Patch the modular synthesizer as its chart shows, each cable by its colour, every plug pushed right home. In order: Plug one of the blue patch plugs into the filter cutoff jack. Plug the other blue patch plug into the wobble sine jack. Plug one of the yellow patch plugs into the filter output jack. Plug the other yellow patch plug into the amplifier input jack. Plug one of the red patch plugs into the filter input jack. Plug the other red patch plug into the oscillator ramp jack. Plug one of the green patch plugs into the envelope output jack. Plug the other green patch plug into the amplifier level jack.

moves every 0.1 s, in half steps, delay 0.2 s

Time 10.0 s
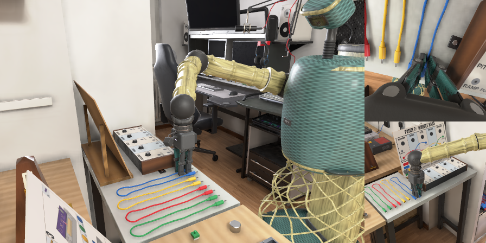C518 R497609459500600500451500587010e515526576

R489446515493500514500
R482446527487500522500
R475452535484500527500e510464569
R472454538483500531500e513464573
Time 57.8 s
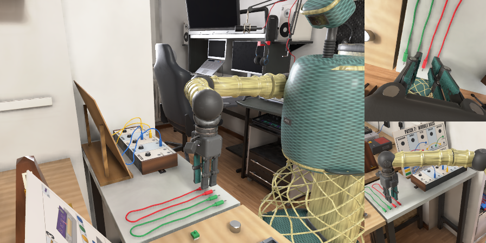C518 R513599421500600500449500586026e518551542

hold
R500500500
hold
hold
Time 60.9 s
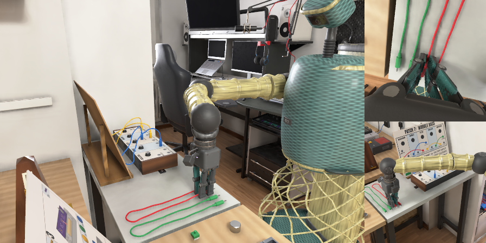C518 R512607423500600500450500587010e518555543

R480450562485500524500e478466590
R478452571484500528500e480470597
R478452573485500530500e484470605
R478460573485500530500e489474599
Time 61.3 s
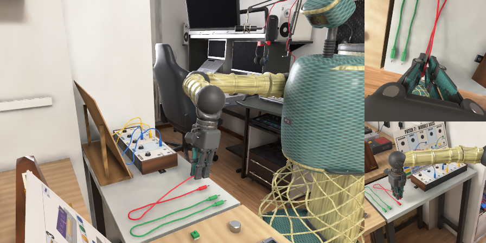C518 R509596432485599492450500587010e514548557

R477472575484500528500
R475484576484500528500
R474490578484502528500
R475494578484502528500e503506600
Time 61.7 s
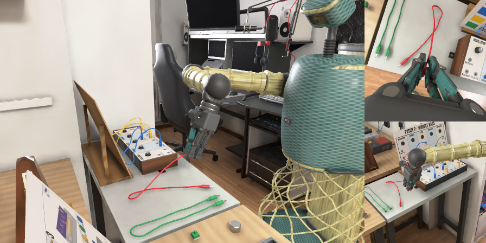C518 R504587449463591479450500587010e511542580

R476496580484500528500e507516605
R474498580484500528500
R476496580484500528500
R475496578487500530500
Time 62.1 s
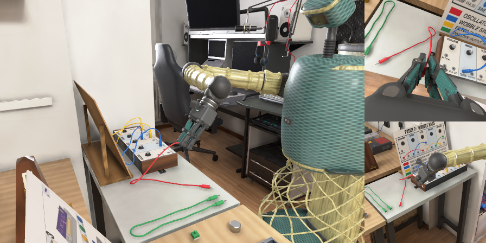C518 R498585466444577469451500587010e512543603

R475496578485500530500
R474494578484500528500e528540598
R472494579484500528500e532544601
R466496574484500528500
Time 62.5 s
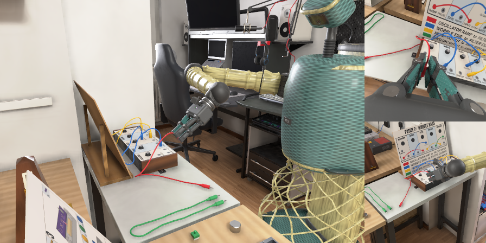C518 R493584483429559461451499587010e516547625

R461496571485500530500
R457496568483502531500
R453498563483502531500
R449500545483500531500
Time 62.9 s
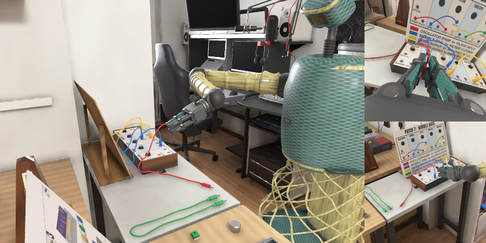C518 R485583500419537455451499587010e523556646

R446504523485500530500
R449514502486500526500
R458522487489500521500
R474520486493500514500
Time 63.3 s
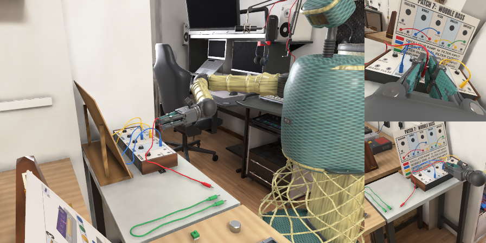C518 R475583510413512452451499587010e530566658

R486516491
R495508495
hold
hold
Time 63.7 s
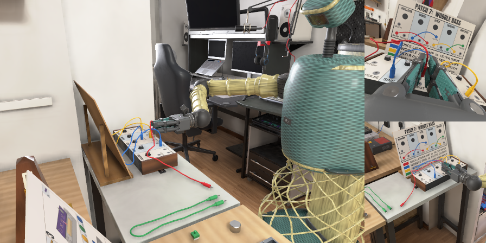C518 R469586508413501451451499587010e530575656

hold
hold
hold
hold
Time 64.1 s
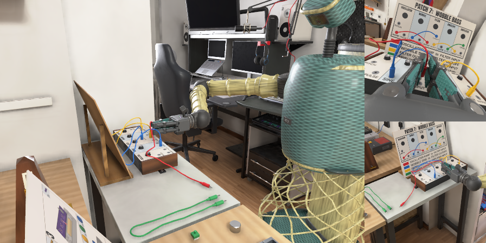C518 R468587508413501451451499587010e529575655

R500500498498500500500
hold
hold
hold
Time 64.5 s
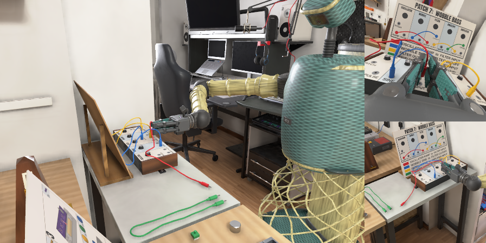C518 R468587508413500451451500587010e529575655

hold
R500502500
R500506502
R500508502
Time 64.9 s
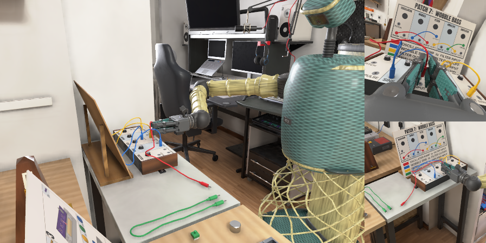C518 R468587508413500451451500587010e529575655

R502510501
R500510500
R500510500
R500508500
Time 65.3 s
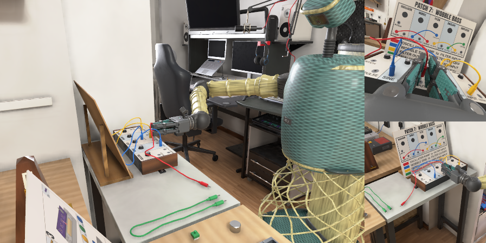C518 R468589508413500451451500587010e530576655

R502506500
hold
hold
hold
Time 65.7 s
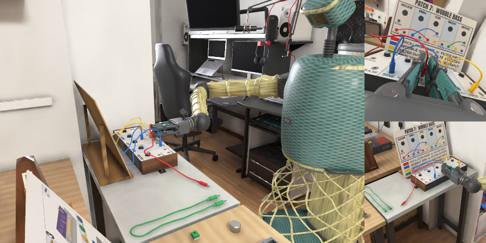C518 R468590508413500451451500587010e530577655

hold
R501506498
R502512500
R502516500
R500520500
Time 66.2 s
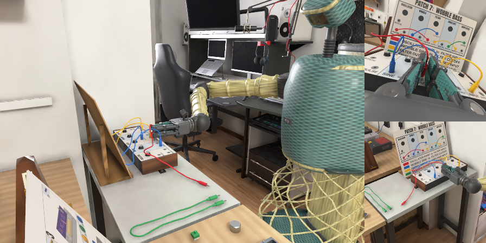C518 R468591508413499451451500587010e530578655

R500520498
R500522498
R500520498
hold
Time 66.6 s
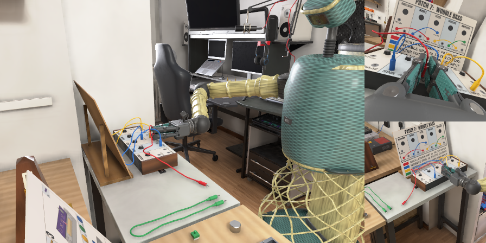C518 R468593508413498451451500587010e530579655

R500506498
R500500498
R500498498
hold
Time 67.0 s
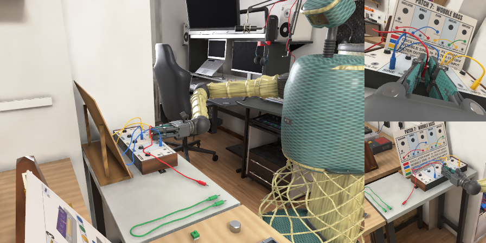C518 R468593508413499451451500587010e530579655

hold
R502498500500500500510
R502498500500500500509
hold
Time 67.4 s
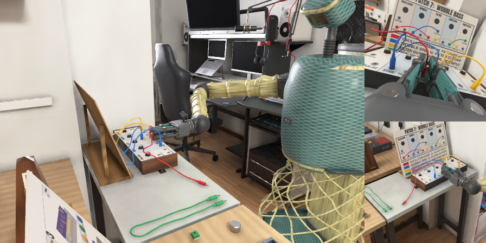C518 R468593508413500451451500587010e530579655

hold
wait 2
R509498504
R520494507500500500507
R537486508501502496500e506500507
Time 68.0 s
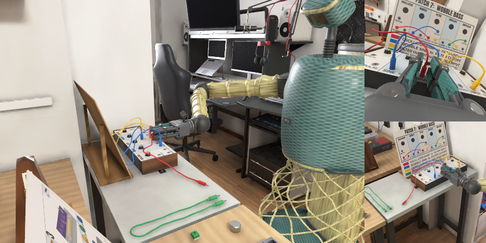C518 R468593508413500451451500587019e530579655

R549480500500506490500e497494497
R557474480498510484500
R555474462498514476500
R545478448497518472500
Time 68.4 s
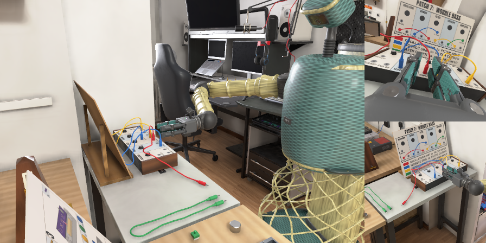C518 R477590509411505454454503589026e531578656

R536484442497520470500
R529490440498518467500
R525492441498518466500
R525494441498520467500
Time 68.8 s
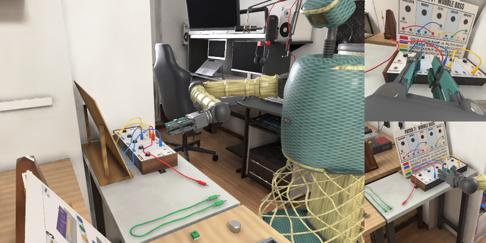C518 R486586500409520463465512593026e522574640

R525496441498518467500
R525494441496518468500
R525494443496520468500
R525496443496518468500
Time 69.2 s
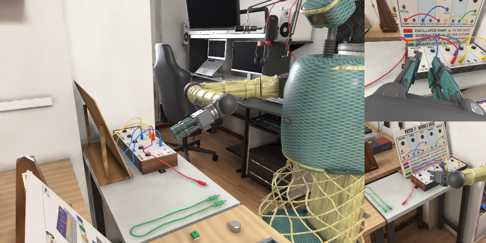C518 R492585486414545476484521596026e514572619

R523496443499518469500e488490408
R523494443499518469500e490456414
R525492443496518468500e492432426
R524494445496518468500e496426433
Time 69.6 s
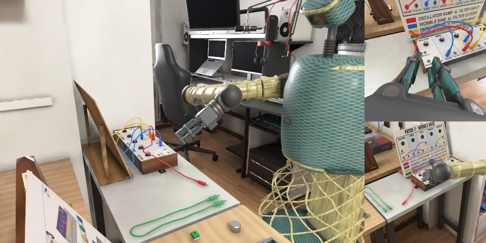C518 R497584475423562485501524597026e511572597

R522498447496518468500
R517506451496518468500
R512514456496516468500
R511520460497516470500
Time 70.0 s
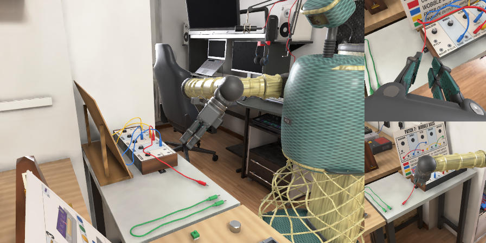C518 R502583463438578494520524595026e510560581

R510522465497518470500
R508524465497518470500
R508524463495518470500
R510522463497516470500
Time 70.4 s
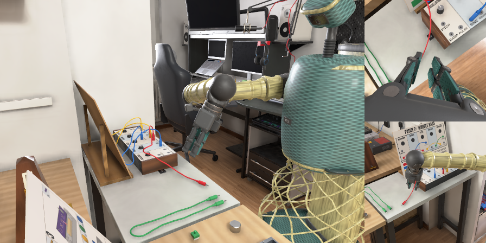C518 R505588453461592499540517590026e511566569

R510522465497516470500e498416490
R508524465497518470500
R507518470495520470500
R506532472496514474500
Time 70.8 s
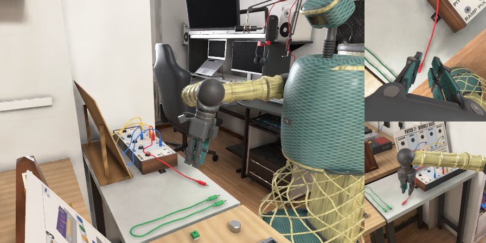C518 R506593445483598501554508584026e512565562

R502534481496508484500
R504526491498504492500e498454507
R501520498
hold
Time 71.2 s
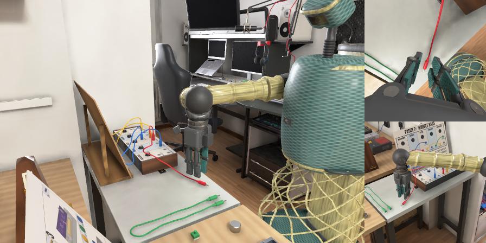C518 R508599440499600500562501578026e513566557

hold
R498498500
hold
hold
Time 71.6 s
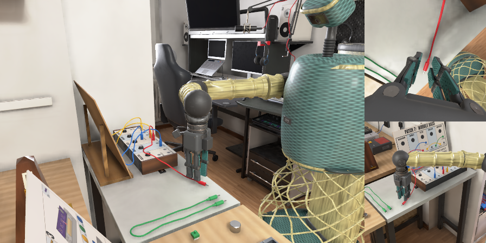C518 R508601439500600500563500578026e513559559

hold
hold
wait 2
R503512503500500500494
R506524507
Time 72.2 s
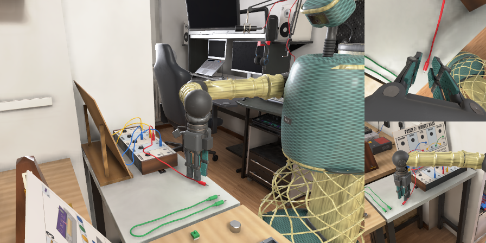C518 R508601439500600500563500578026e513559559

R506530509e498524509
R506530507
R503526503
R500514500
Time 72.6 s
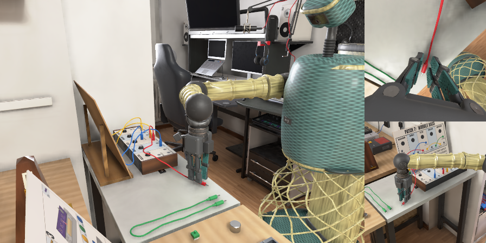C518 R509606441500600500563500578020e513562560

hold
hold
R500506500500502500490
R500506500500502500490
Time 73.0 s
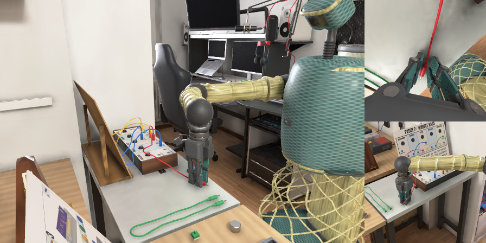C518 R509609441500600500563500578020e513564561

R500506500500500500490
R500504500500500500488
hold
hold
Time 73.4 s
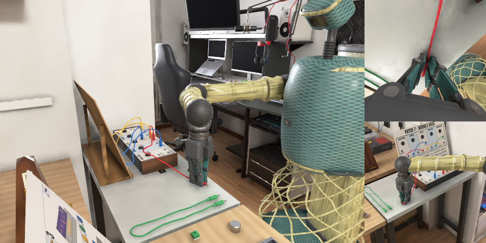C518 R509609441500600500563500577011e513564561

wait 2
R500492498
R500480500
R499462502501496506500
R498454507501492512500
